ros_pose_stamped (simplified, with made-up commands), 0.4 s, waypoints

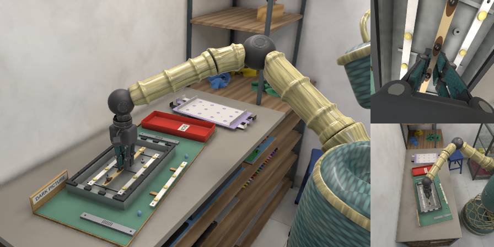R 810 -8 48, 0 1 -100, 98 21 0, 15. Camera 29 712 741, 52 -72 -46, -80 -59 1
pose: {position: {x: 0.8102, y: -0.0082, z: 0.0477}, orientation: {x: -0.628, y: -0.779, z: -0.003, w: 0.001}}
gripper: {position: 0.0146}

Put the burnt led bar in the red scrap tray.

pose: {position: {x: 0.8110, y: -0.0122, z: 0.0856}, orientation: {x: -0.637, y: -0.770, z: -0.003, w: 0.001}}
gripper: {position: 0.0090}
